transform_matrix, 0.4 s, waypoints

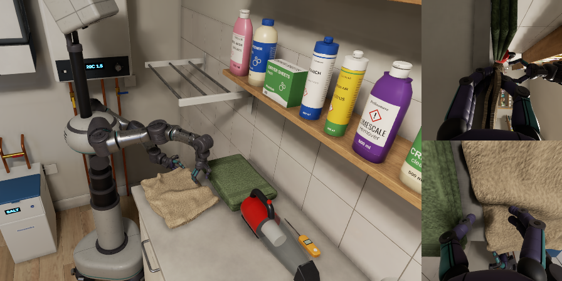R 360 -445 67, -1 0 -100, -99 -13 1, 43, tips 0 -28 96, 8 27 97, -8 27 97. L 343 -280 6, 53 -85 -5, -5 -9 99, 2, tips 0 10 98, 8 -4 98, -8 -2 98. Camera -66 -1328 843, 40 76 -51, 90 -43 6
right matrix: 0.134 -0.991 -0.006 0.360 -0.991 -0.134 0.001 -0.445 -0.002 0.006 -1.000 0.067; gripper: 0.043; thumb: 0.000 -0.028 0.096; index: 0.008 0.027 0.097; middle: -0.008 0.027 0.097
left matrix: 0.849 -0.048 0.527 0.343 0.522 -0.088 -0.848 -0.280 0.087 0.995 -0.050 0.006; gripper: 0.002; thumb: 0.000 0.010 0.098; index: 0.008 -0.004 0.098; middle: -0.008 -0.002 0.098

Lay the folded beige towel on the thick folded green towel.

right matrix: 0.134 -0.991 -0.006 0.360 -0.991 -0.134 0.001 -0.445 -0.001 0.006 -1.000 0.067; gripper: 0.044; index: 0.008 0.028 0.097; middle: -0.008 0.028 0.097
left matrix: 0.849 -0.051 0.526 0.339 0.521 -0.088 -0.849 -0.265 0.089 0.995 -0.049 0.012; gripper: 0.000; thumb: 0.000 -0.016 0.082; index: 0.008 0.014 0.087; middle: -0.008 0.018 0.086
